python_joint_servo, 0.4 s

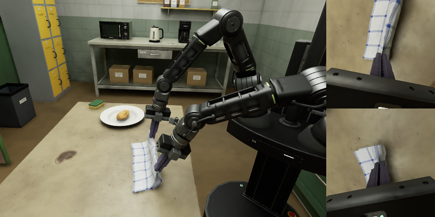R joints -18 26 -59 117 13 26 -98, 424 -460 80, 15 -11 -98, -78 60 -18, 2. L joints -31 71 15 64 -33 37 -73, 559 -283 81, 22 -37 -90, -72 56 -41, 2. Torso joints 519. Camera 977 112 618, -66 -61 -44, -69 72 4
right.servo_j([-0.312, 0.450, -1.035, 2.044, 0.221, 0.459, -1.712])
right.gripper.move(0.002)
left.servo_j([-0.540, 1.242, 0.254, 1.123, -0.575, 0.648, -1.267])
left.gripper.move(0.002)
torso.move(0.519)

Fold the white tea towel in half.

right.servo_j([-0.231, 0.487, -0.949, 2.147, 0.250, 0.417, -1.735])
right.gripper.move(0.000)
left.servo_j([-0.518, 1.317, 0.277, 1.067, -0.519, 0.872, -1.307])
left.gripper.move(0.000)
